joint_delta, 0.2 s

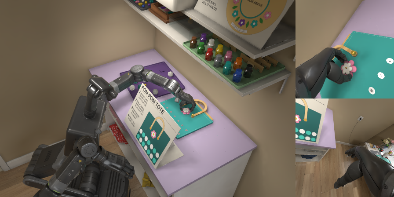R joints 58 111 17 123 119 -94 37, 320 -346 1043, 0 0 -100, 100 0 0, 96, tips 15 -12 123, 21 106 124, 4 106 125, -13 107 122, -28 104 102. L joints 115 47 -86 89 67 -75 50, 669 259 836, -2 0 -100, -100 -10 2, 48, tips 15 -16 125, 23 -78 125, 6 -79 125, -10 -40 66, -22 -39 59. Torso joints 100. Base. Camera 514 -955 2060, -6 73 -68, 100 6 -3

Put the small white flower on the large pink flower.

L502500501499501498498497t500497500i500502500m500502500r500500500l500500500 B500500500
